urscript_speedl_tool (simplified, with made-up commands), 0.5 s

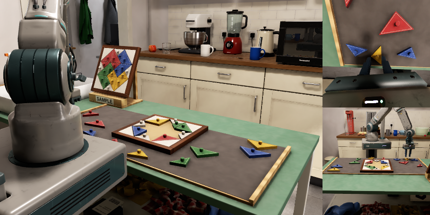R -362 366 1057, 0 100 0, 88 0 -47, 30. Base. Camera 423, 0 29 96, 100 0 0

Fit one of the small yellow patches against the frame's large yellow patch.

speedl(in_tool([-0.002, -0.001, 0.040, 0.00, 0.00, 0.00]), a=5)
rq_move(254)
set_base([0.000, 0.000, 0.000])
